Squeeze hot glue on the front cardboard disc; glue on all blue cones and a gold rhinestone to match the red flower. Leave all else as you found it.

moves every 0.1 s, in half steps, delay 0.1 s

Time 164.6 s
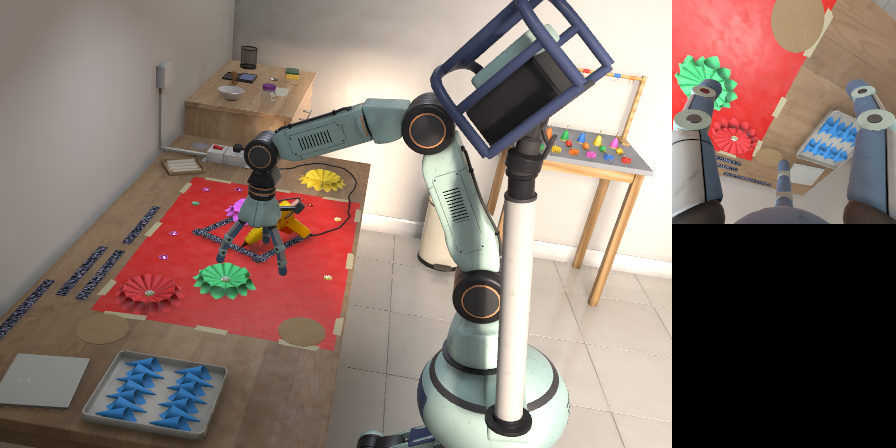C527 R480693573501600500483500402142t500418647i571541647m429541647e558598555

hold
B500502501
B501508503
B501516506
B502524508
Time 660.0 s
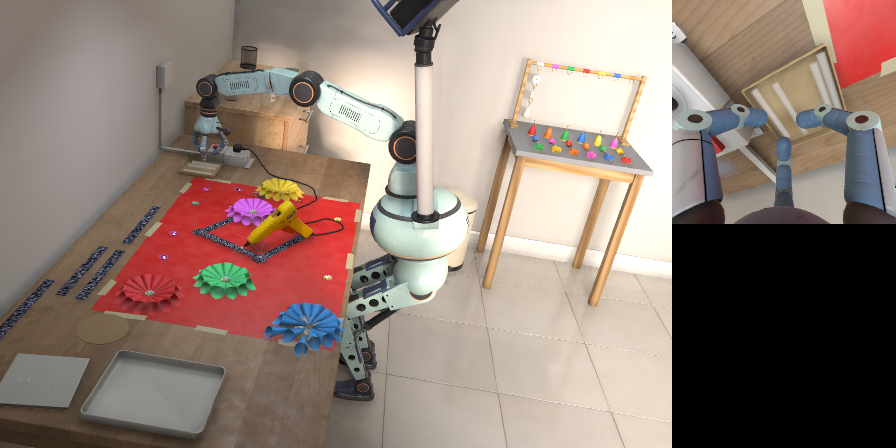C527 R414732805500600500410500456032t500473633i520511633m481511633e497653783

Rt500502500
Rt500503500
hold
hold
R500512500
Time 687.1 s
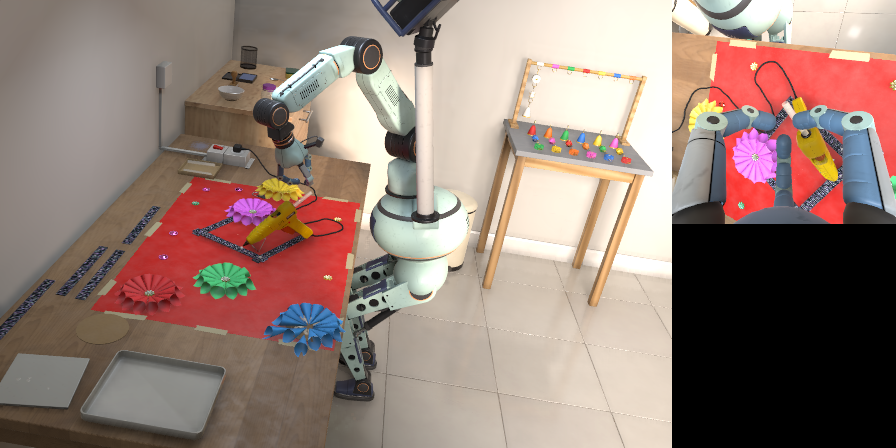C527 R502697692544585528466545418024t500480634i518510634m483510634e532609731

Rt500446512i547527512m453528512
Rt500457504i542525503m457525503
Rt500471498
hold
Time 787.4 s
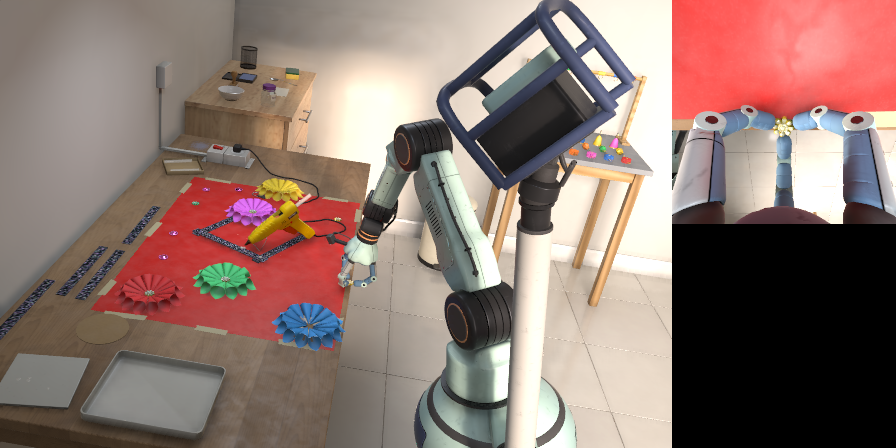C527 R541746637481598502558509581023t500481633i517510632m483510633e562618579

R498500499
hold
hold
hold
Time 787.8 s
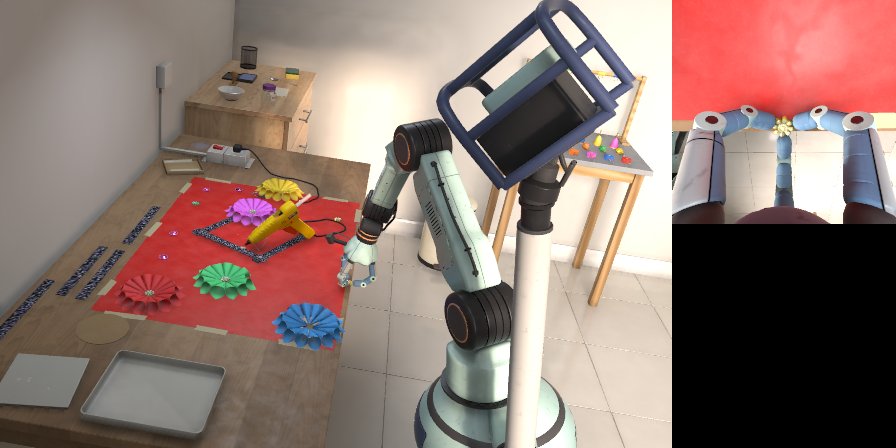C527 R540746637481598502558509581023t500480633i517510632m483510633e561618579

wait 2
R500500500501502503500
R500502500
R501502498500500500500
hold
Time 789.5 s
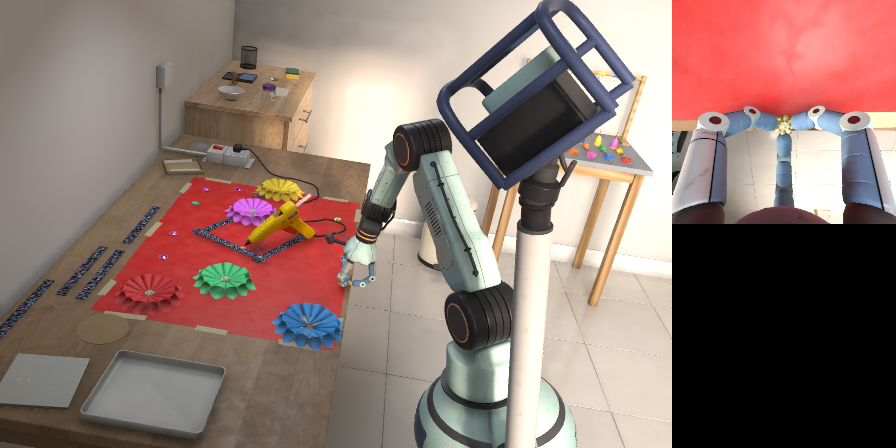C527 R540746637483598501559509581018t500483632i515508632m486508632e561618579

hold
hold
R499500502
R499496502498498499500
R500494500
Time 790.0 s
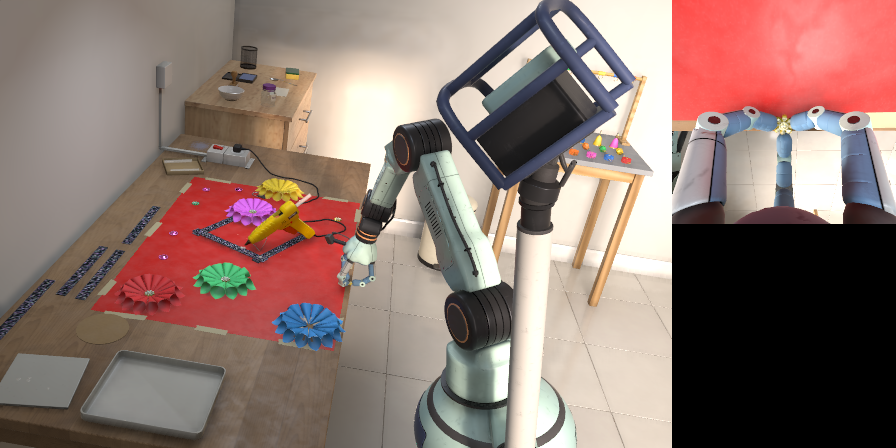C527 R540745637483599501558509581016t500483632i514508632m487508632e561618579

R500492500m501499500
Rm501498500
R499496502t500501500m502499499
Ri499500500
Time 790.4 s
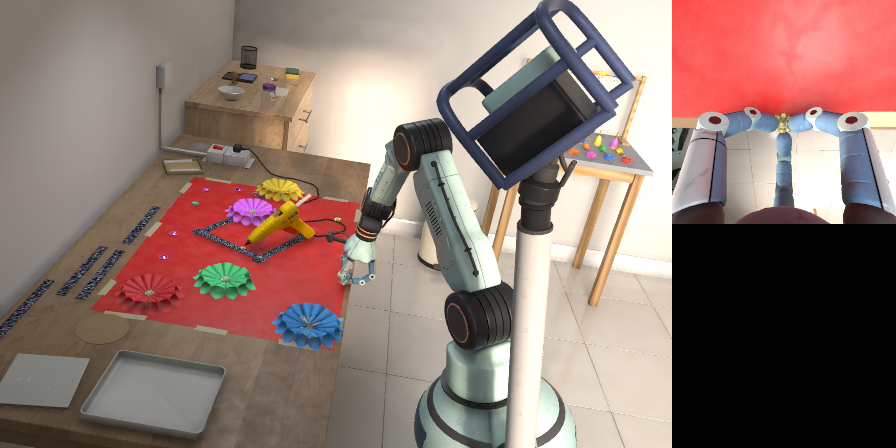C527 R540744637483599500558510581013t500484631i513507631m488507632e561618579

R500500500t500501500
Rm501499499
Rt500501500i498499499
hold
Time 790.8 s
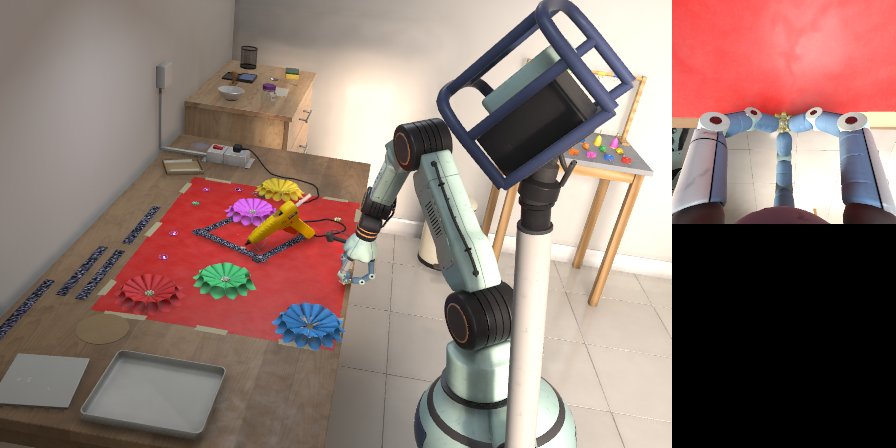C527 R540744637483599501558510581013t500485631i513507631m488507632e561618579

R496500500
R490500503
R474498507500504500500m502499499
R456496513500510500500i499500500
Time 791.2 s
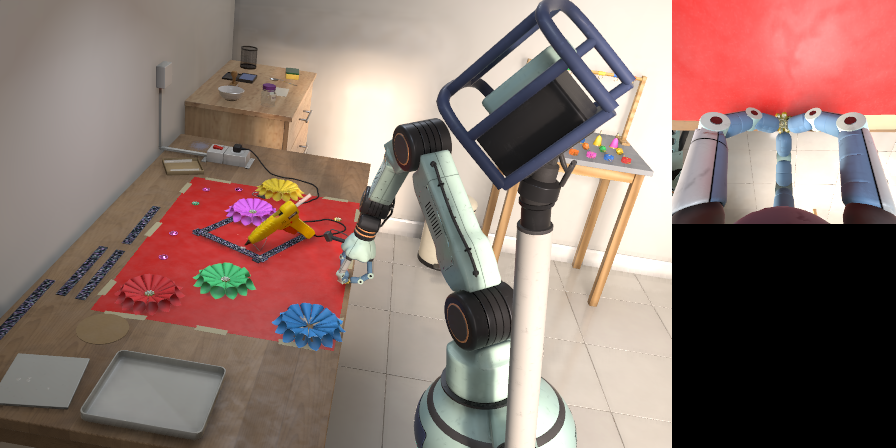C527 R538744638483599501559510580012t500485631i512507631m488507632e560619579

R439494519500518500500t500501500
R429494521500526500500i499500500
R425494520500532500500
R427492521501534498500i499499500
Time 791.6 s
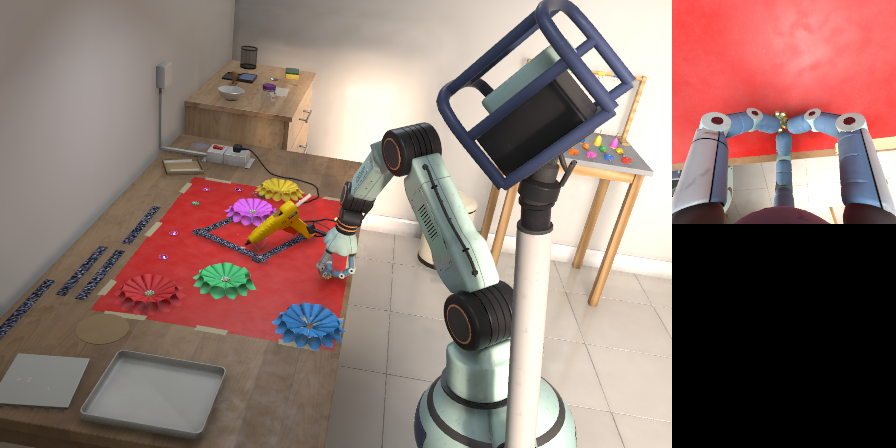C527 R523743642484599503573509568009t500486631i511507631m490506631e554622579

R429490521501536498500t500503502i498498502m503499502
R430490519502536501500
R434490519502536501500t500504501i497498501m503498501
R459494512502524501500t500505500i496498500m504497500
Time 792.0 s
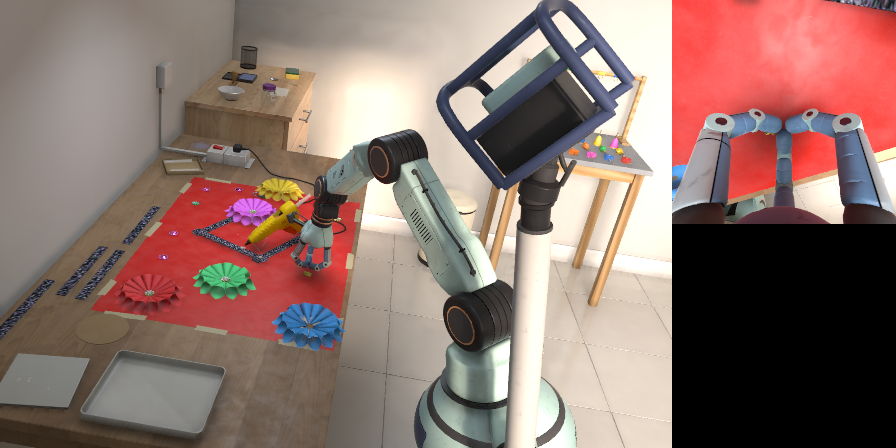C527 R508741647487599508588508546004t500489633i509505633m492505633e548628579

R486498503t500505500i495498500m504497500
Rt500505500i496498500m504498500
R500500500500500500500t500501499i498499499m502499499
R501500496499500497500t500498498i501501498m499500498
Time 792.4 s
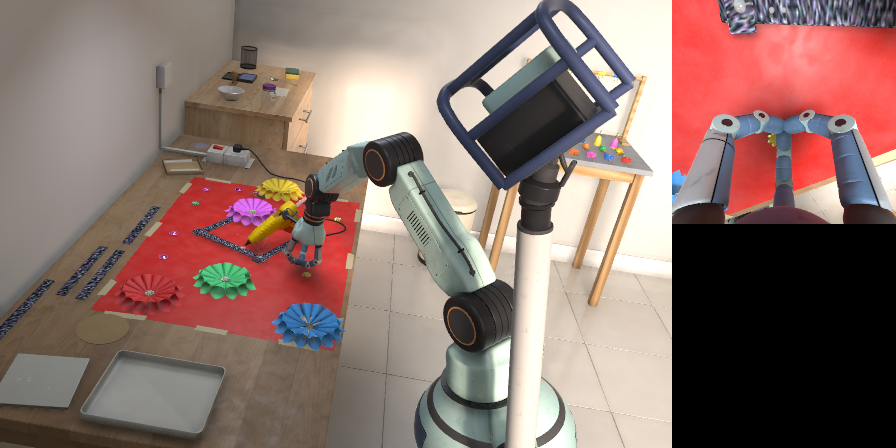C527 R506740648487599509590508543000t500492634i507504634m493504634e547628579

R504500491496500494500t500490501i508504499m492504499
R507498483491500490500t500484501i514508499m486508499
R509498478489500485500t500485500i514508500m485509500
R511500478489500485500
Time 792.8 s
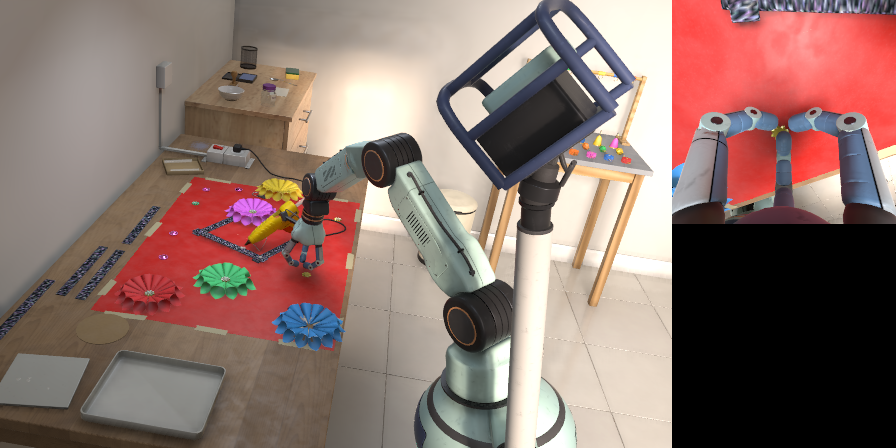C527 R507740644495600504590503543025t500478634i518510632m483510633e546629578

R507500483492500488500t500496499m495503500
R504500491t500498499
hold
hold
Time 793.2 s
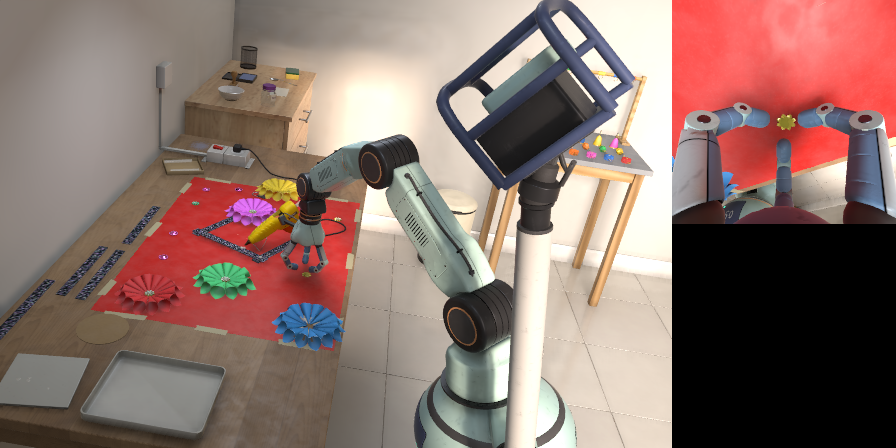C527 R509740642500600500590500543035t500474632i522513633m478513633e545629578

hold
R503502499t500504500i498499500m502499500
R508508497500502500500t500503500i498499499m502499499
R513516494t500505498i495497497m505497497
R515520495t500501500i499499500m501499500
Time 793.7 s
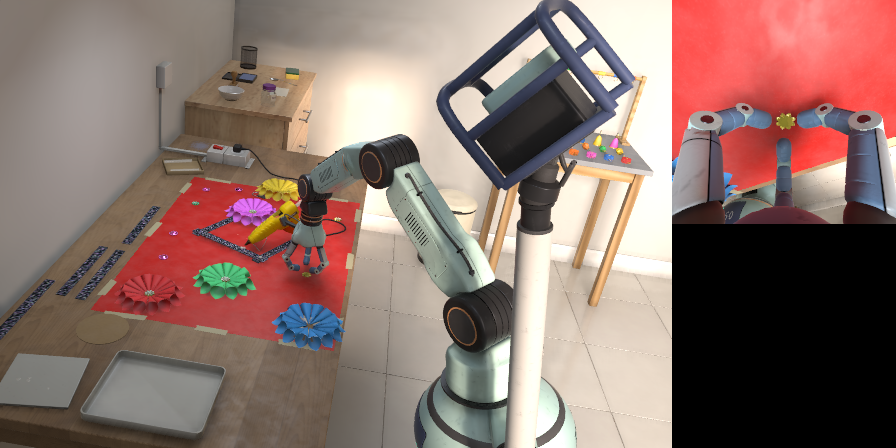C527 R510742641500600500591500542030t500477632i520512632m480512632e545629578

R510516497t500502499i497498499m503498499
R505512498t500499501i500500501m500500501
R502508501t500501500i497498499m503498499
Rt500500501i499500500m501500500
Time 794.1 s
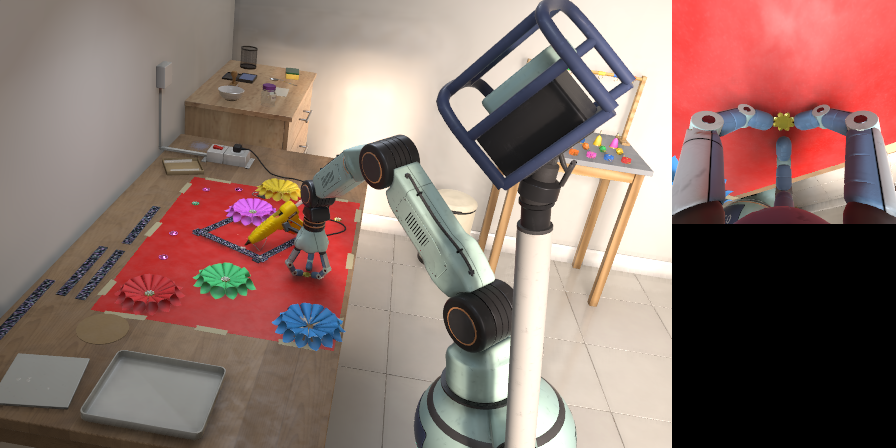C527 R512745641500600500591500542027t500478632i518510631m482510631e546630579

Ri501501501m499501501
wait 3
R500502500
hold
R500504500
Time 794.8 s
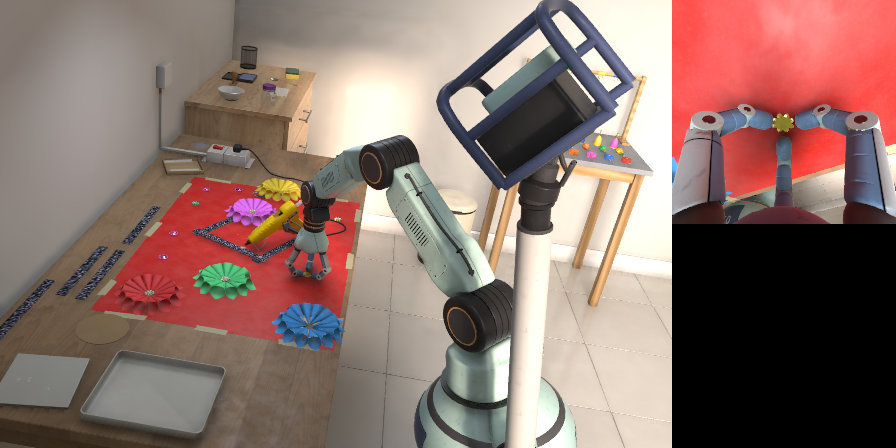C527 R512745641500600500591500542028t500478633i519511632m481511632e545630579

hold
R498502499
hold
hold
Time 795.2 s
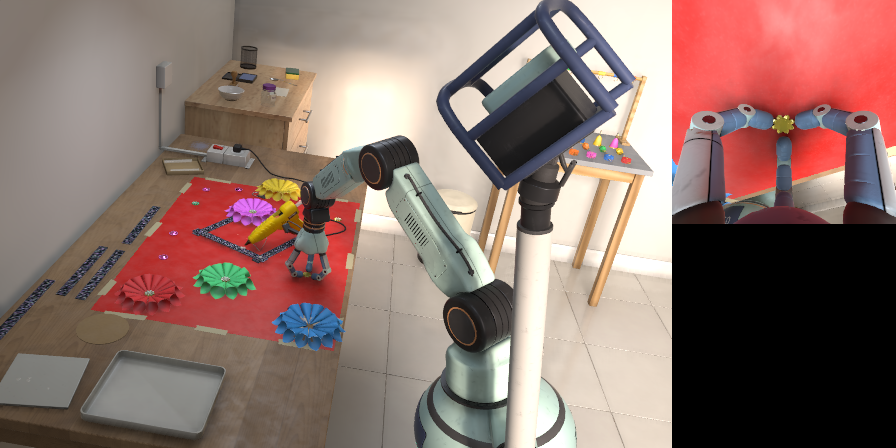C527 R512745641500600500591500542028t500478633i519511632m481511632e545631579

hold
R500502500
R499504502501500498500
hold
R498504499
R500504500
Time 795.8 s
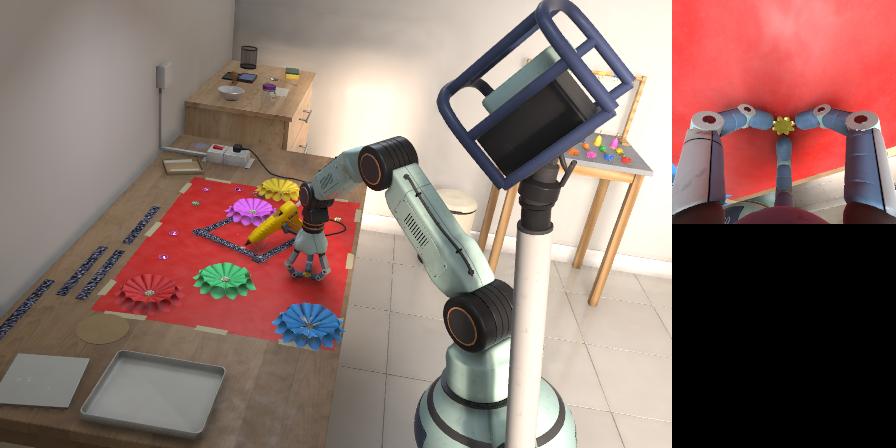C527 R511746641501600500591499542028t500479632i519511632m481511632e545631579

hold
Rt500499501
Rm500500501
hold
Rt500504501i496498501m504498501
Ri496498500
R500504500499500502500t500504500m504498500
R500504500t500504500i496497500m504497500
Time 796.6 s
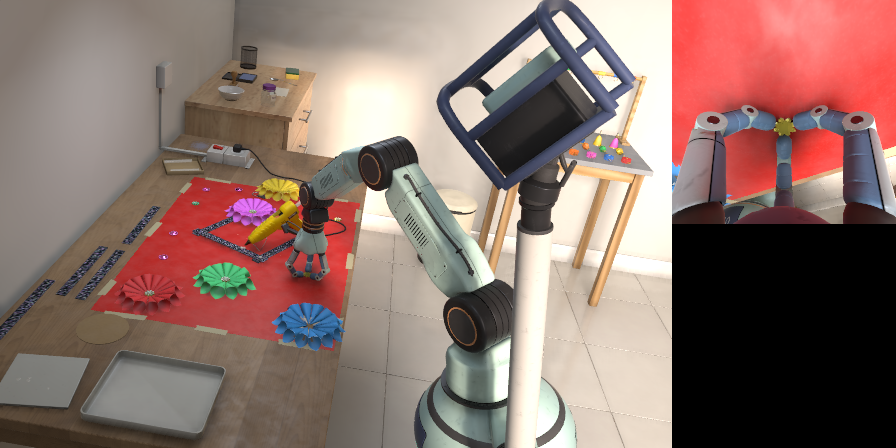C527 R511746641500600500591500542021t500482633i516510633m484510633e545631579

Rt500499500i499500500m500499500
Rt500501498i497498498m503498498
Rt500500498
Rt500501499
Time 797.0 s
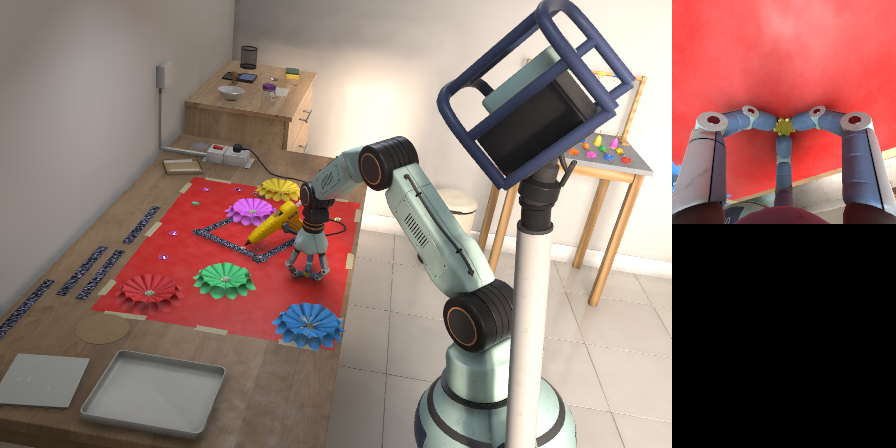C527 R511746641500600500591500542019t500482632i515509632m485509632e545631579

Ri498499499m502499499
hold
hold
R500500500
R500496500
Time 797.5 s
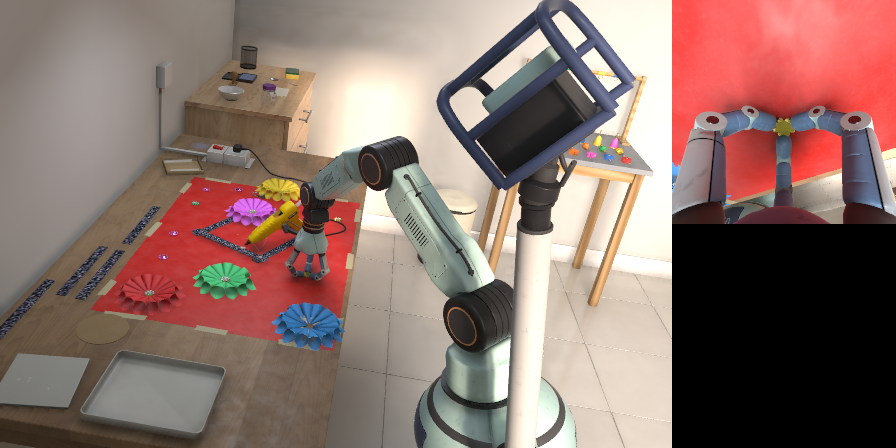C527 R511746641500600500591500542020t500482632i515508632m485509632e545631579

R500496500
R500496500m502499499
R500494500t500501500
R500494500
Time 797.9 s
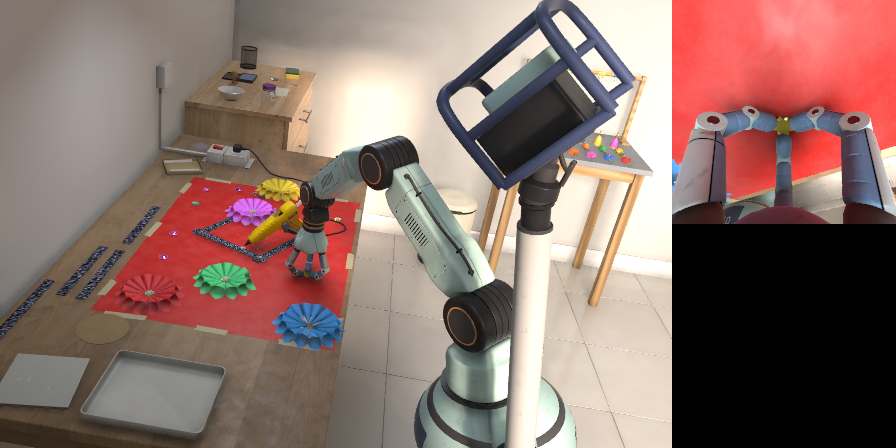C527 R511745641500600500591500542018t500482632i514508632m486508631e545630579

R500496500i498499499
hold
hold
hold
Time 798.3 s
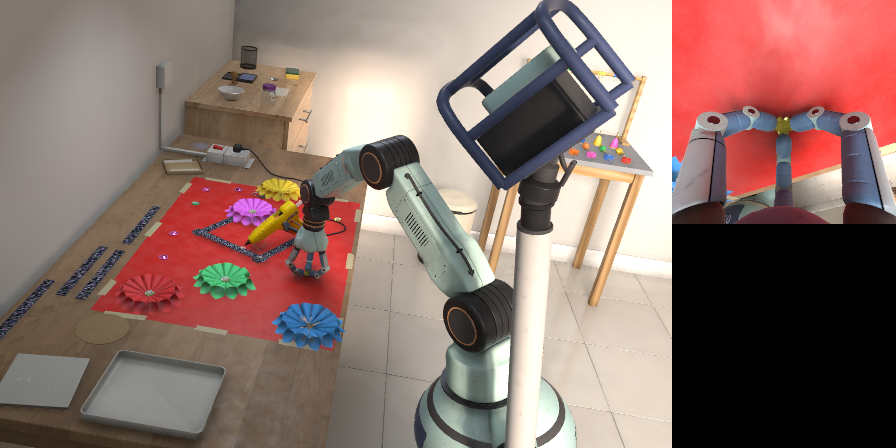C527 R511744641500600500591500542018t500482632i514508632m486508631e545630579

R493498501500502500500
R481498503500506500500
R465496506502516501500
R449494510504526501500
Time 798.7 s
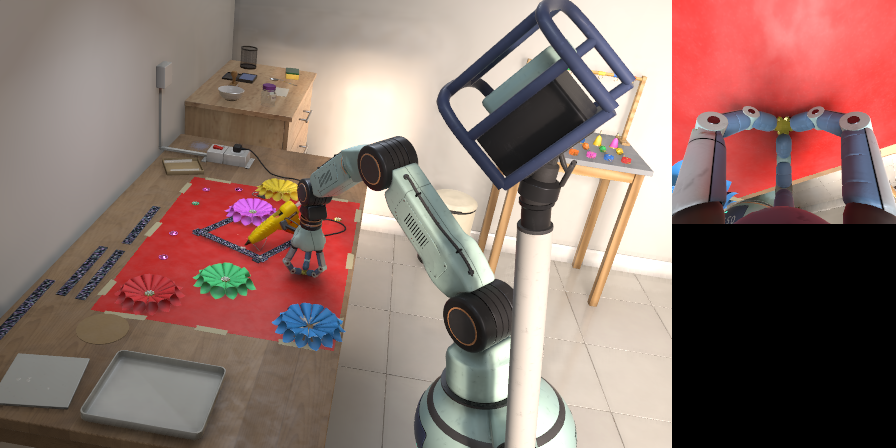C527 R507743642500600501593500536018t500482632i514508632m486508631e544632579

R444492512506532502500
R442492511505534504500m502499500
R444494512505536504500t500502499
R444494512505536504500
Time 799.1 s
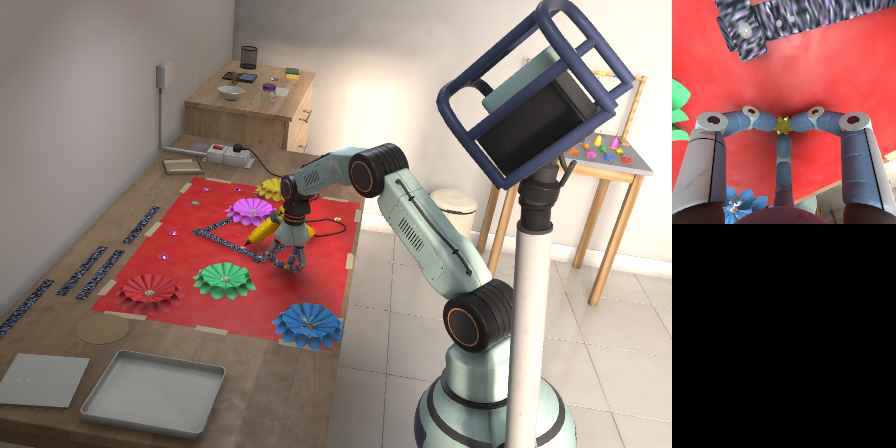C527 R495742644498600504599501512017t500482632i514508632m486508632e540637579

R442494511505532504500
R446494511505526504500
R460498508503518503500
R479498504501510503500
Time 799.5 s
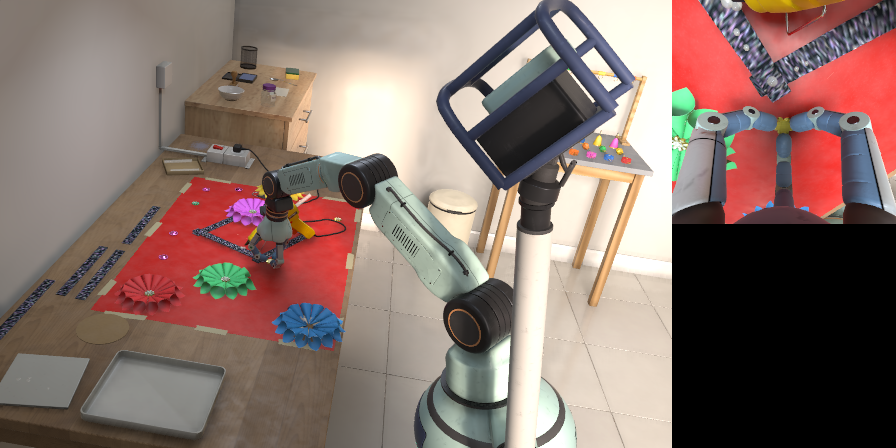C527 R484741647497600508600503492017t500483632i514508632m486508632e535643580

hold
hold
R500500500
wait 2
R496500505i499499500m502499498
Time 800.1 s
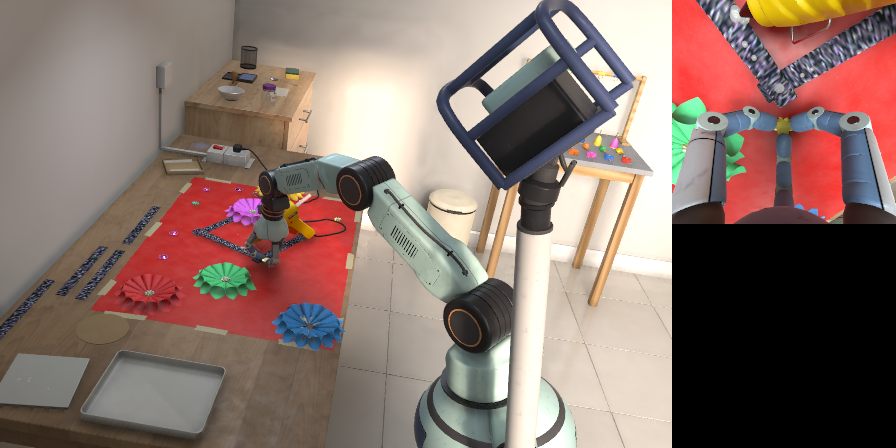C527 R483741647497600508599504490017t500483632i514508632m486508632e535644580

R493500512
R489502522
R485502526
R487504521
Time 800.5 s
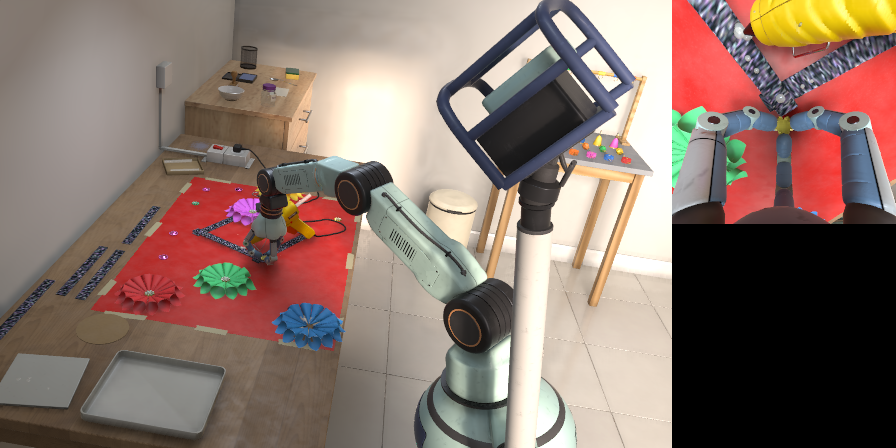C527 R480741651497600508599504490017t500483632i515508632m486508632e534650582

R493506512501502503500
R498504506
R499502502500500500500
hold
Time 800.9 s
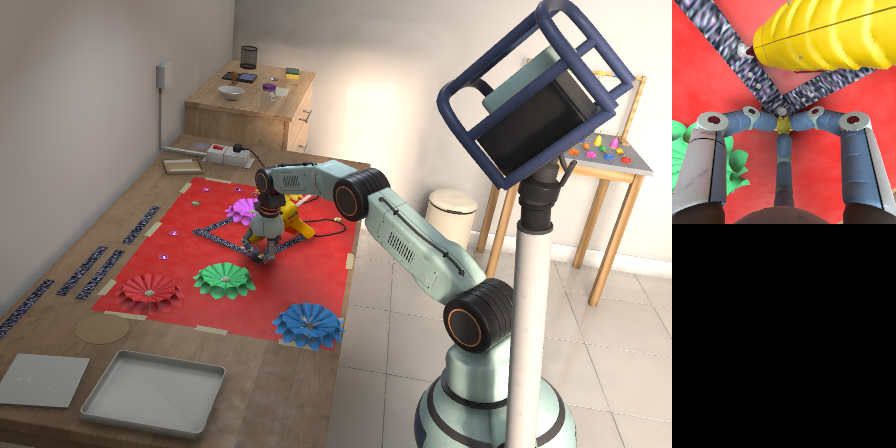C527 R479742653496600508599505489017t500483632i515508632m486508632e534653583

hold
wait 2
R500502500
R500504500
R500504500
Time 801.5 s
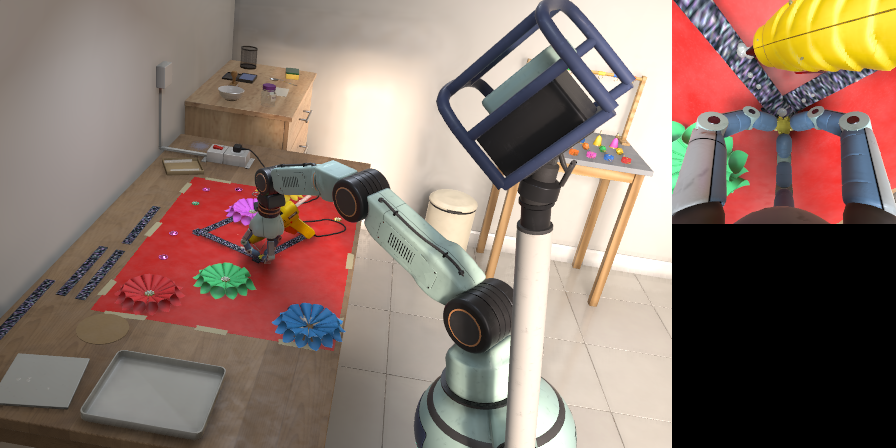C527 R479742653496600508599504489017t500483632i515508632m486508632e534653583

R500504500
hold
R500504500
hold
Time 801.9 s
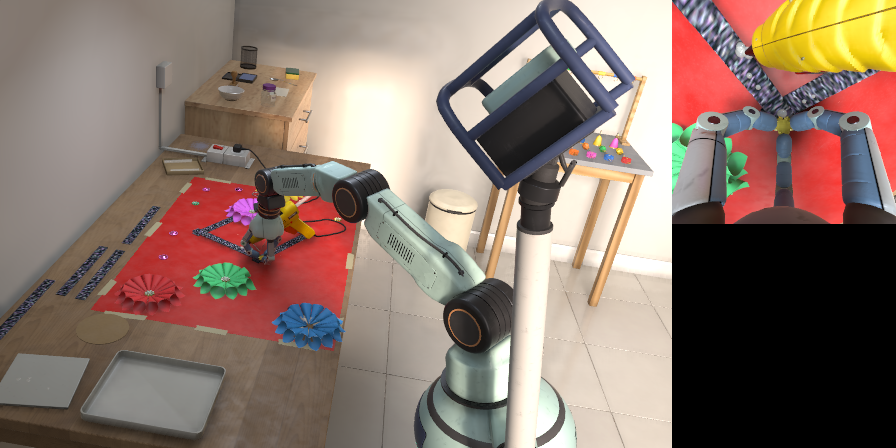C527 R479743653496600508599504489017t500483632i515508632m486508632e534654584

R500504500
hold
R500500500
Rt500501499i497500498m501499500
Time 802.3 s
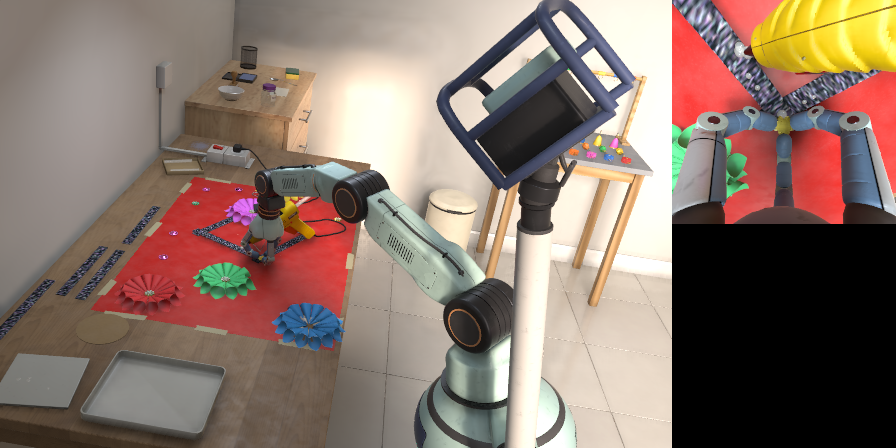C527 R479743653496600508599504489017t500483632i515508632m486508631e534654584

hold
hold
hold
Ri498499499
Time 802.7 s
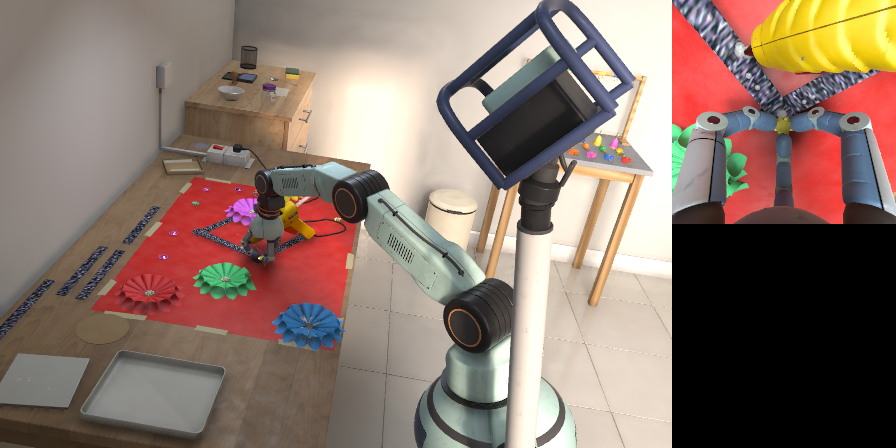C527 R479743653496600508599504489018t500483632i514509632m485508632e534654584

Ri499499499
Rt500501500i499500500m501499500
Rt500499500i500501500m499500500
Rt500497500i502501500m498501500
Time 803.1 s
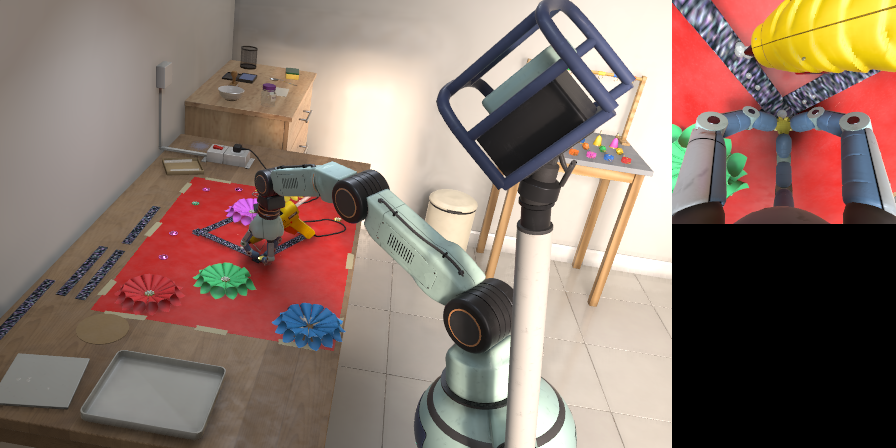C527 R479743653496600508599504489018t500483632i514509632m485508632e534654584

Rt500495500i504502500m496503500
Ri505502500m496503500
Rm496502500
hold
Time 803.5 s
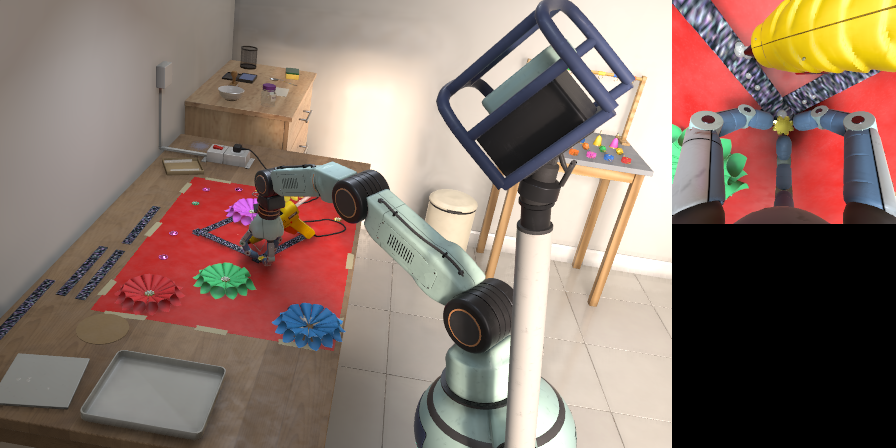C527 R479743653496600508599504489027t500478632i518511632m482511632e534654584

Ri502501501m499501501
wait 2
R500498500
R500494500
R500488500
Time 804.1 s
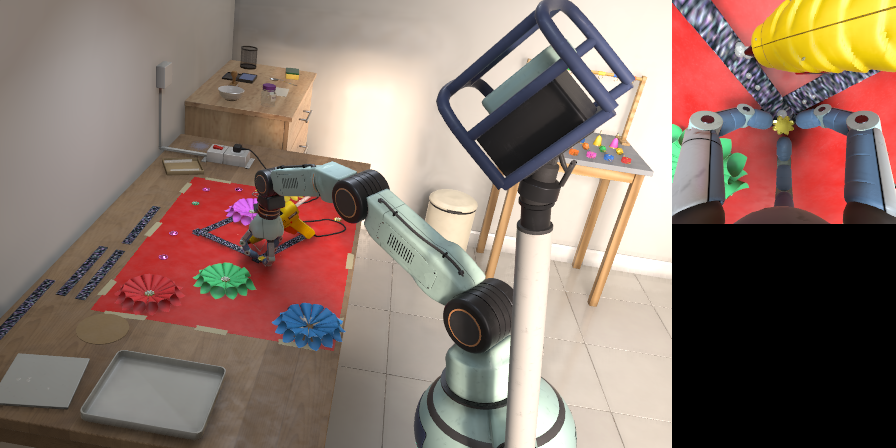C527 R479743653496600508599504489029t500477632i520512633m480512633e534654584

R500484500
R505488487
R514494469
R515496467
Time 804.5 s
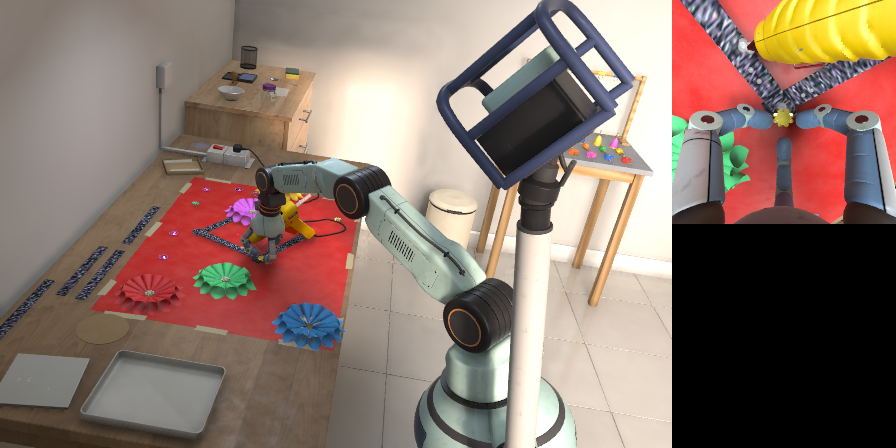C527 R481740650496600508599505489029t500477632i520512633m480512633e535648581

R507498483
hold
hold
hold
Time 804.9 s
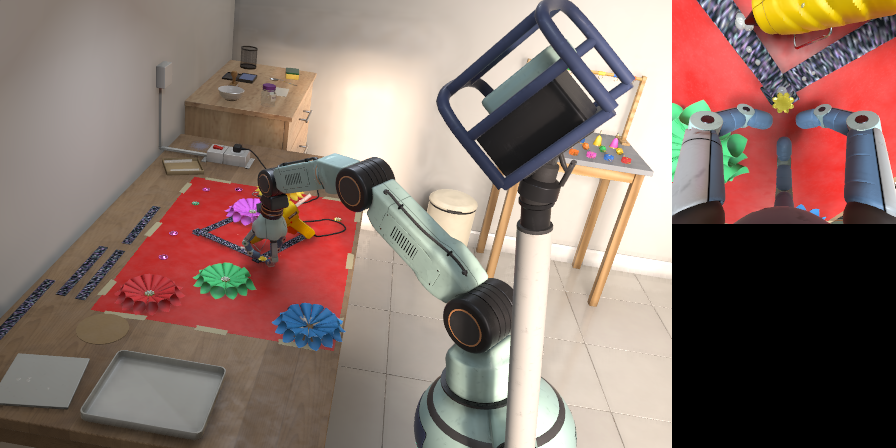C527 R481740648496600508599505489029t500477632i520512633m480512633e535645580

Rt500501501i499499500m501499500
R501500498t500505501i496497500m505497500
R501502496t500505500
R501502496494498498500t500505500i495498500m505497500
R501504498491496496500t500504500i495498500m505497500
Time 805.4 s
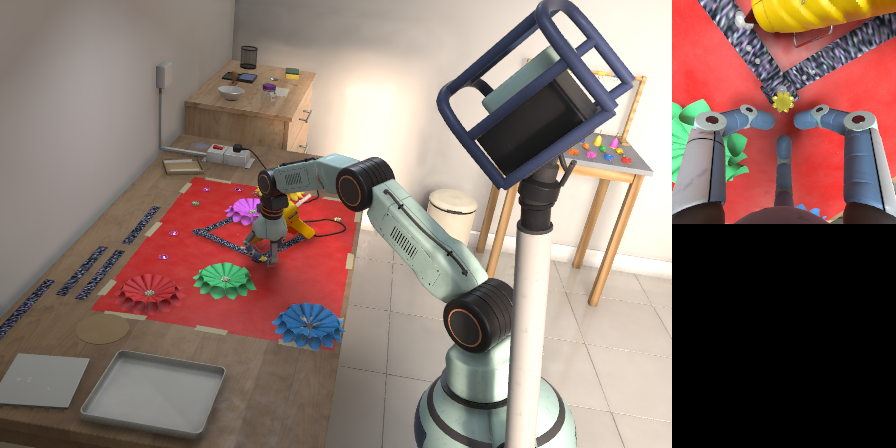C527 R482740647497600508599504490021t500482633i517509633m484509633e535645580

R503506499493496497500t500503500i495498500m505497500
R503506499t500504500i495497500m505497500
R501506498t500504500i495497500m505497500
R500510500t500505500i495497500m505497500
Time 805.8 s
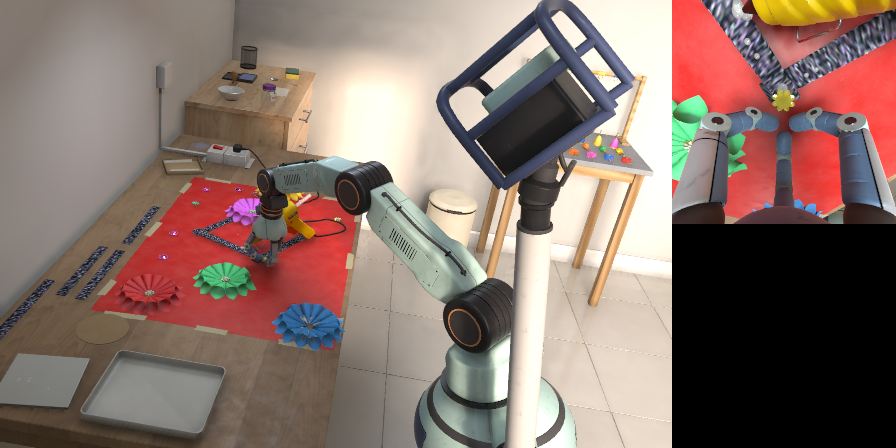C527 R482741647498600503600502492010t500486633i511507633m490506633e535648581

R500512500t500505500i495497500m505497500
R500512500t500505500i495497500m505497500
R499510502t500505499i495497499m504498499
R499510502t500501499i498499498m502499498
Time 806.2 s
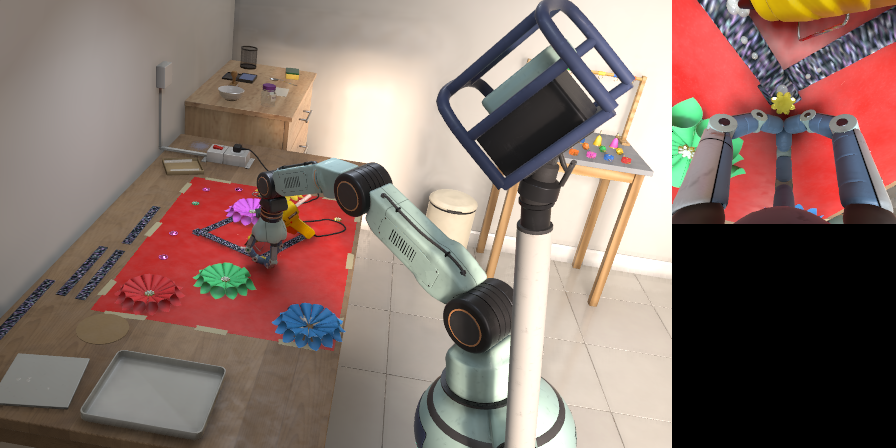C527 R482744647498600503600502492000t500491633i507504634m494503634e534649582

R499508504t500503498i495497496m505497496
R499506504
R499502504
hold
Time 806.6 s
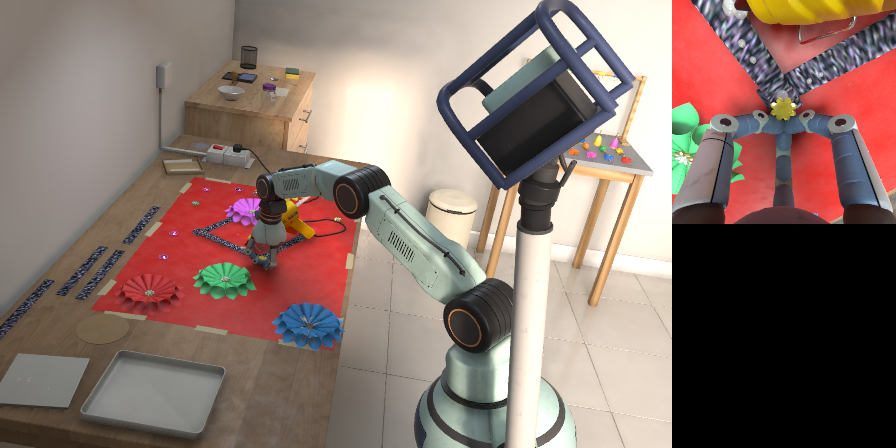C527 R482745647498600503600502492000t500492633i507504633m494503634e534651582

hold
hold
R499502502
R497502501501502498500
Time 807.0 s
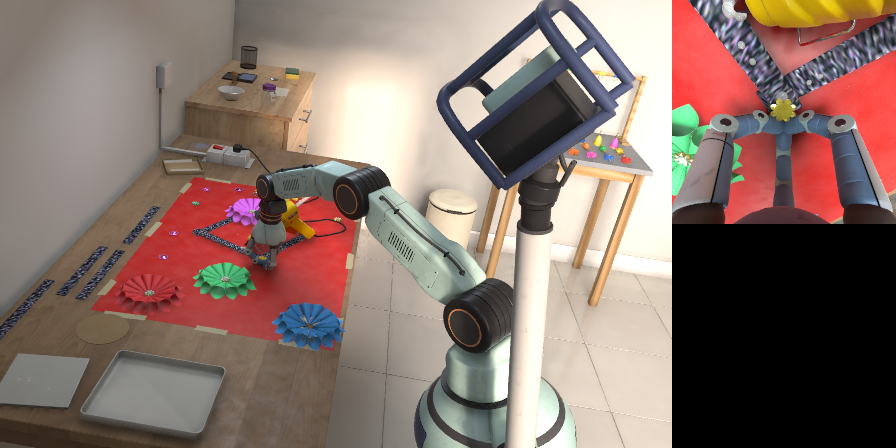C527 R482745648498600503600502492000t500492633i507504633m494503634e534651583

R497502501
R497502503
R499500504i496498497
R499498504
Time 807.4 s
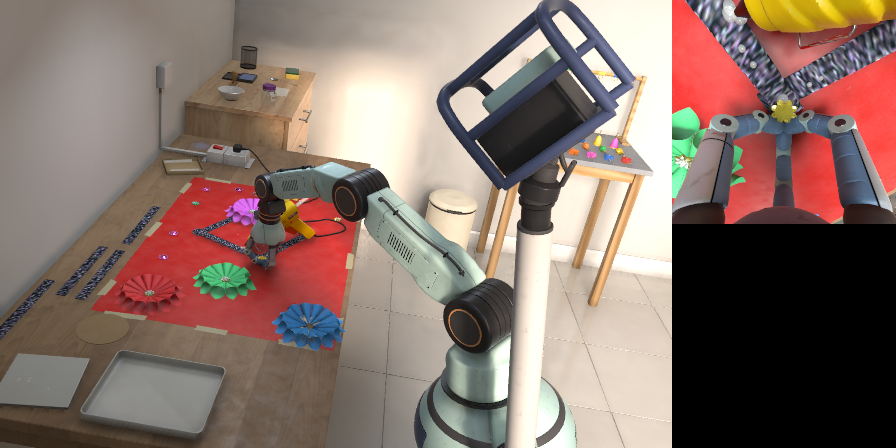C527 R481745648499600503600501491000t500492633i506504633m494503634e534653583

R499494504t500504498i495497497m506497496
R499492504t500506496i492495494m509495493
R499492504t500505497i493496495m508496495
R499494504
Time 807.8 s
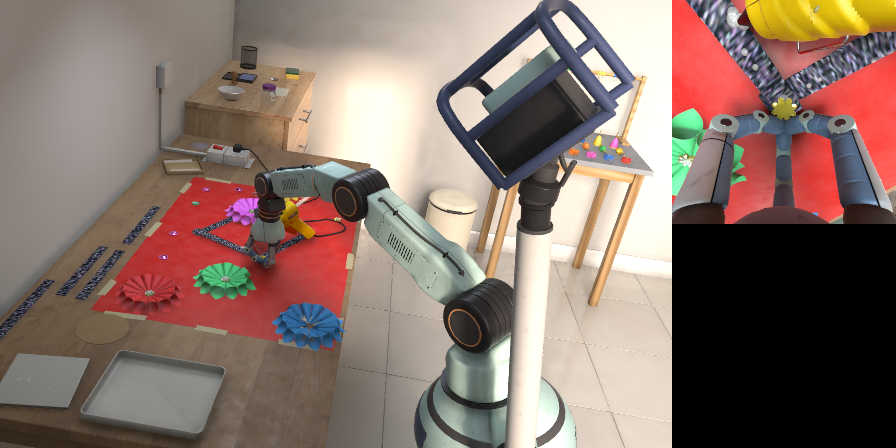C527 R481744649499600504600501491000t500492633i506504633m494503634e534653583

Rm508496494
Rt500506496i492495494m509495493
Ri491495494
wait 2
R499494502
R500488504499498502500t500505497i494496495m507496495
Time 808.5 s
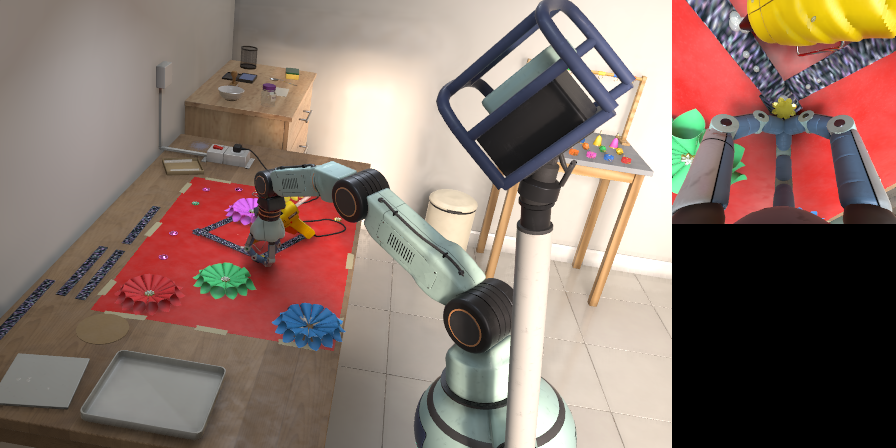C527 R481743649499600503600501491000t500492633i506504633m494503634e534653583

R499488508t500502498i497498497m504498497
R498492510
R496498511
R496502509i497498497
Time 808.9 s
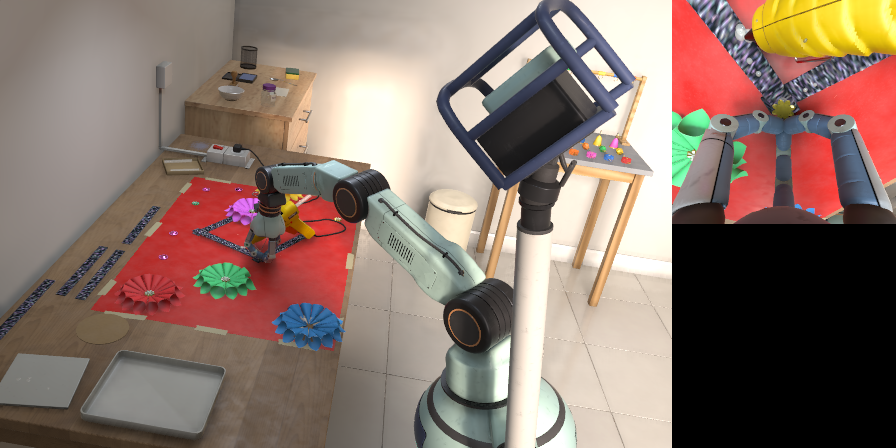C527 R480741651498600503600502492000t500492633i507504633m494503634e534655584

R498502506m504498497
hold
Rm503498497
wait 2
Ri497498498
R500502500
R500504500
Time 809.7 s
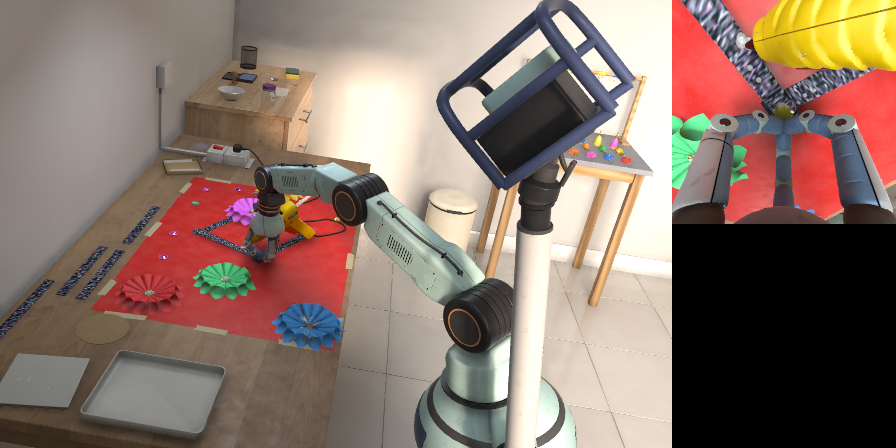C527 R480742652498600503600502492000t500492633i507504633m494503633e534656585

R500504500
R500504500
R500504500
R500504500
